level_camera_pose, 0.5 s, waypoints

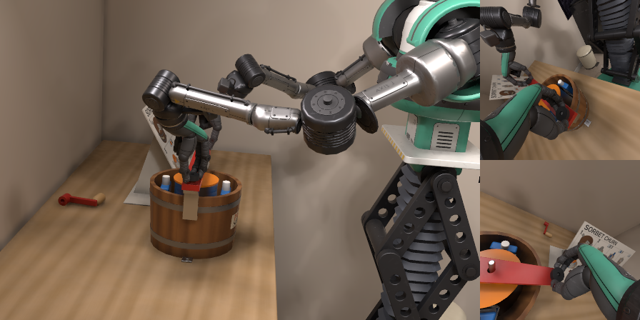R -56 434 1546, 0 100 -1, -91 1 42, 23, tips 16 28 124, 24 65 125, 6 67 125, -10 42 57, -22 41 51. L -68 436 1302, 0 100 1, -48 1 -88, 23, tips 15 -29 124, 24 -68 125, 6 -66 125, -10 -41 57, -22 -41 52. Base. Camera 645, 2 29 96, 100 -8 0
R486609636500600499409501542023t500500500i500500500m500500500r500500500l500500500 L483609575500600501452501412023t500500500i500500500m500500500r500500500l500500500 B500500500

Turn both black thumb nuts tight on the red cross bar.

R486608637499600499415500553008t501516495i498491498m499490496r499501499 L483609575500600501442501419009t500484495i499508498m500508497r500498498l500499499
